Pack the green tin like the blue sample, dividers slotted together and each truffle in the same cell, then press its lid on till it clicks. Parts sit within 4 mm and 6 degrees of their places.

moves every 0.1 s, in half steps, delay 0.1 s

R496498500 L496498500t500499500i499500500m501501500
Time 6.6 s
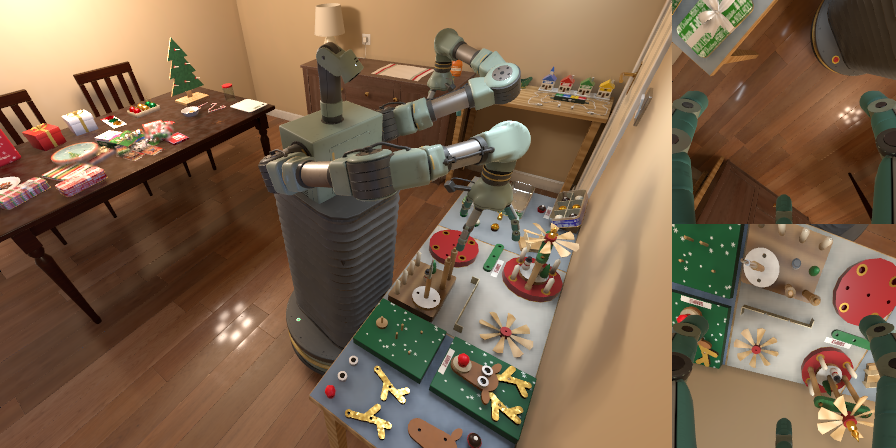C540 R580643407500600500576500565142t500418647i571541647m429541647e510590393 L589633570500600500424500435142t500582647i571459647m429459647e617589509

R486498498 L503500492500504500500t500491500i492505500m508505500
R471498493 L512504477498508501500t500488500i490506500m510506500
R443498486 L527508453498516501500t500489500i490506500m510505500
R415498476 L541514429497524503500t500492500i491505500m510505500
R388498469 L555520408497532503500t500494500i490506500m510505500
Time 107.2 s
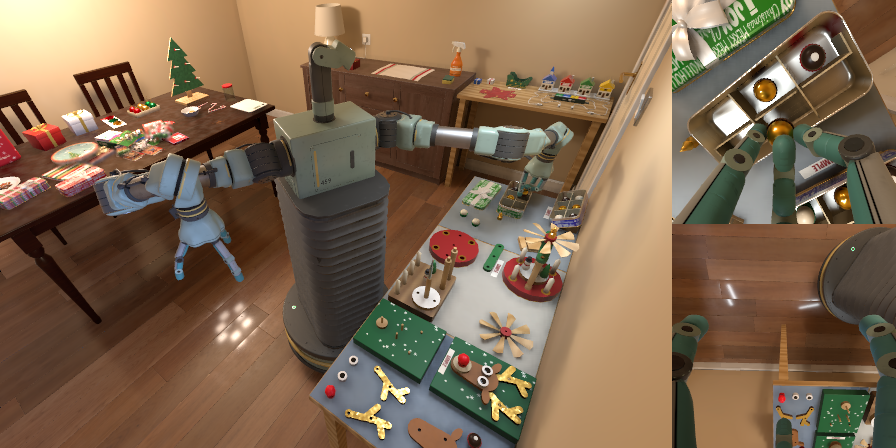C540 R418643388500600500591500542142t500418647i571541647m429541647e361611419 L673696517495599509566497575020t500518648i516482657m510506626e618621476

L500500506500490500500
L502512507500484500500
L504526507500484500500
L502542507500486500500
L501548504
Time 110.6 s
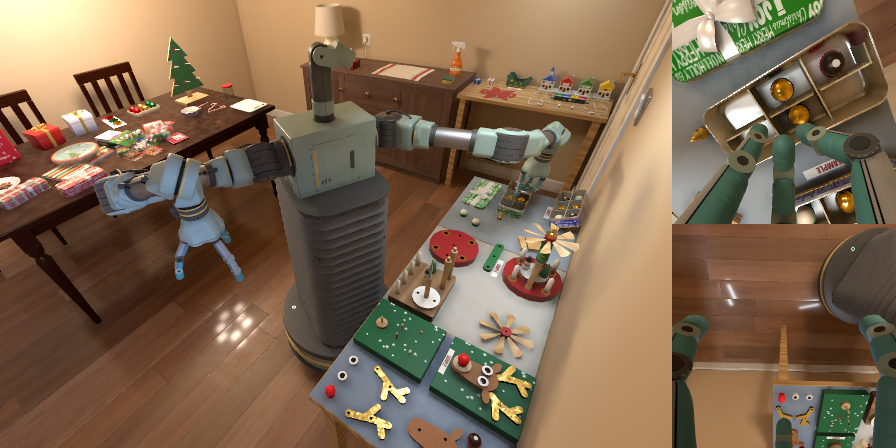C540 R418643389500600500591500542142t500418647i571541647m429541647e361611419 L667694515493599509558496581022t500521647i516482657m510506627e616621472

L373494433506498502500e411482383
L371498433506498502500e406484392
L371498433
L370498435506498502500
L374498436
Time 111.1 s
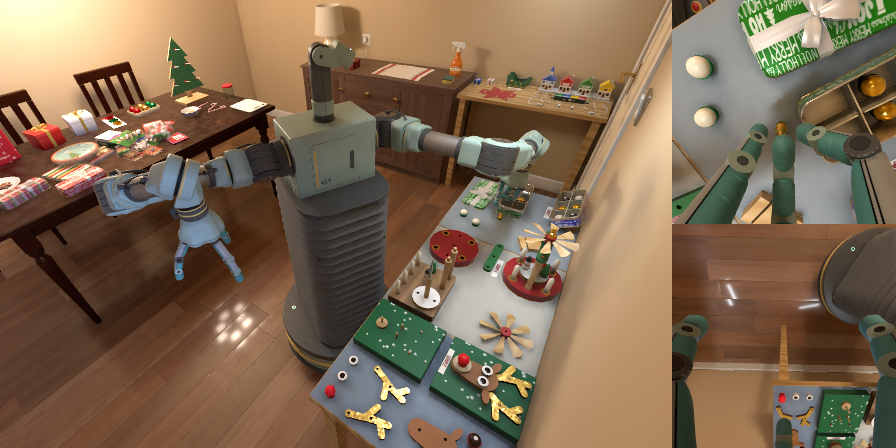C540 R418643388500600500591500542142t500418647i571541647m429541647e361611419 L641693501493599513557493582022t500521647i516482657m510506627e598616449

L380502439505498503500
L403510452
L436520469
L469524485
hold
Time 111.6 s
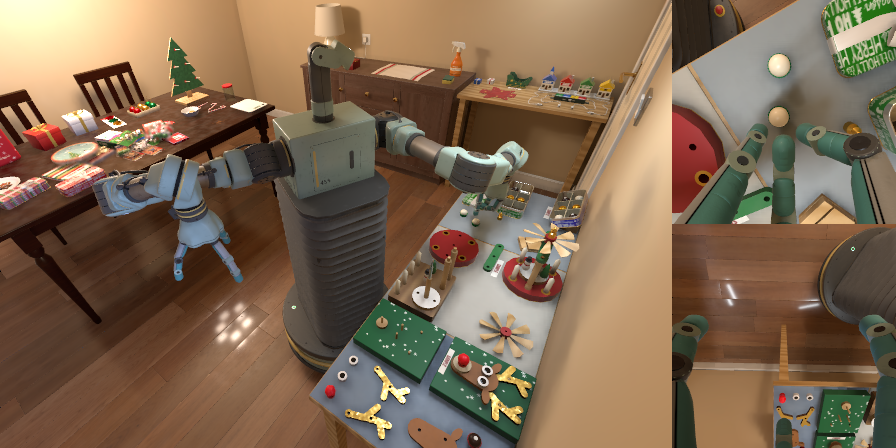C540 R418643388500600500591500542142t500418647i571541647m429541647e361611419 L621695490492598516556491582022t500521647i516482657m510506627e578618434

hold
L501502502500500500500
hold
L499498502
L499500502
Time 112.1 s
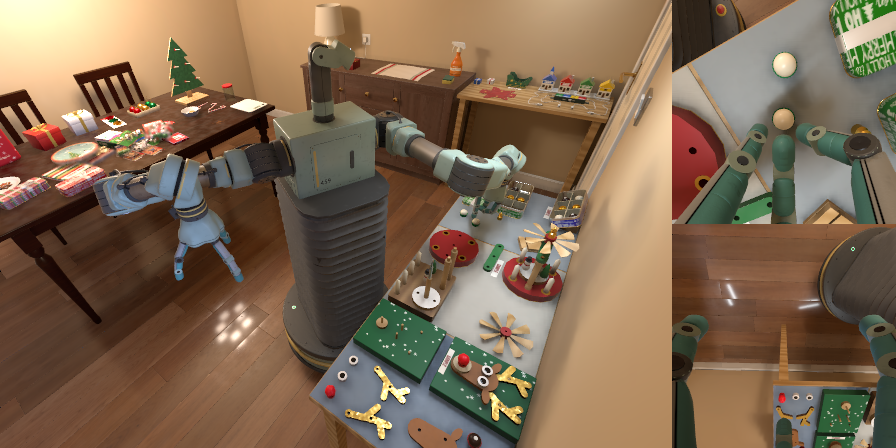C540 R418643388500600500591500542142t500418647i571541647m429541647e361611419 L620697490492598516556491582022t500521647i516482657m510506627e577620433

L501512502
L501530504
L500546506
L500554506
L501548504e503538503
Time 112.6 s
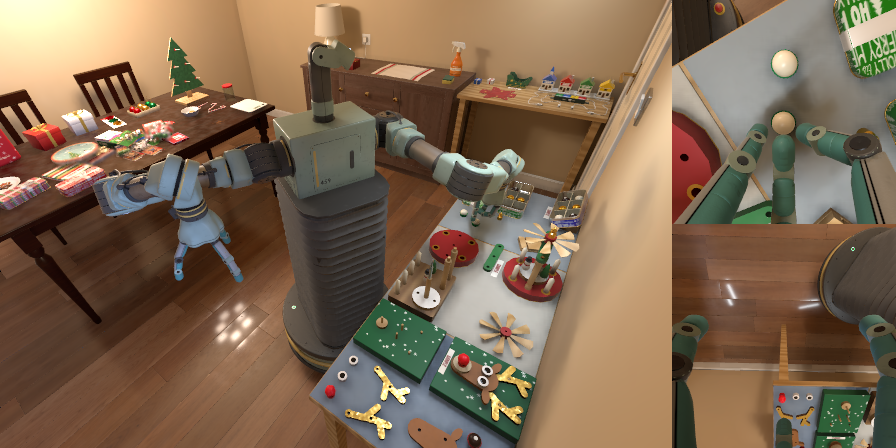C540 R418643388500600500591500542142t500418647i571541647m429541647e361611419 L620702490492598516556491582022t500521647i516482657m510506627e577623433

L501538504
L501520502
hold
Lt500499500
Lt500499499
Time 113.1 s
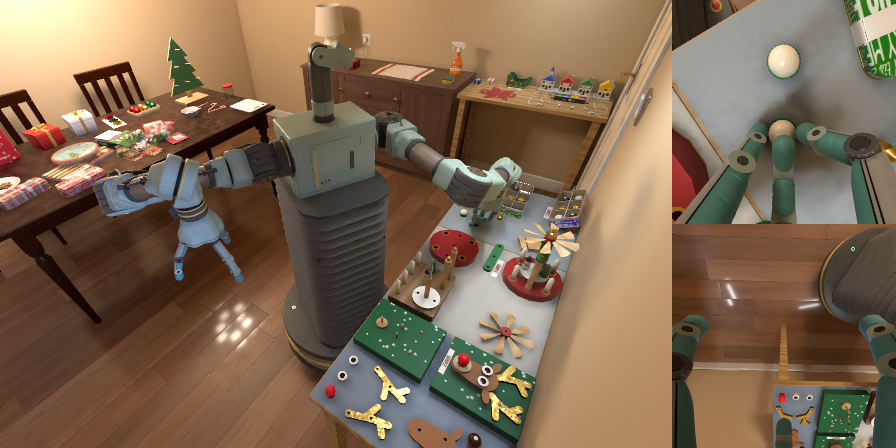C540 R418643388500600500591500542142t500418647i571541647m429541647e361611419 L620708490492598516556491582022t500521647i516482657m510506627e578629434

hold
Lt500499499
Lt500498500
hold
L501500502t500499500
